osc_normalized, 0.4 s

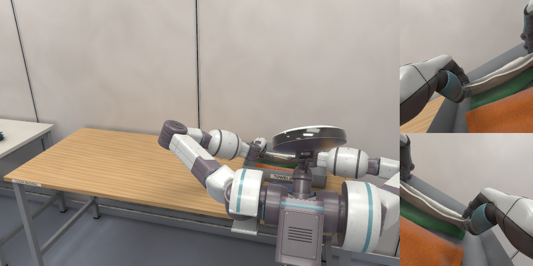R 850 -26 884, 56 2 -83, 83 -1 56, 4, tips 23 47 153, 31 71 155, 6 71 154. L 857 200 884, 57 -7 -82, -82 1 -57, 5, tips 22 -47 152, 30 -72 154, 6 -73 154. Base. Camera -976 58 1799, 88 25 -40, 26 -96 -2

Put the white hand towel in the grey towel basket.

[-0.024, 0.002, -0.021, 0.007, 0.031, -0.001, 1.00, 0.000, 0.000, 0.000, 0.000, 0.000, 0.000, 0.000, 0.000, 0.000, -0.011, -0.002, -0.024, -0.004, 0.039, 0.000, 1.00, -0.001, -0.007, -0.003, 0.000, 0.000, 0.000, 0.003, 0.007, -0.001, 0.000, 0.000, 0.000]
